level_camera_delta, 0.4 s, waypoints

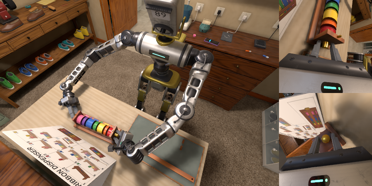R -393 753 366, 41 31 -86, 17 90 41, 37. L -119 749 246, -52 61 60, 34 -50 80, 32. Base. Camera 799, 1 81 59, 100 -1 0

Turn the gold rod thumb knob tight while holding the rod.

R502500498534500487481 L500500502453499519480 B500500500
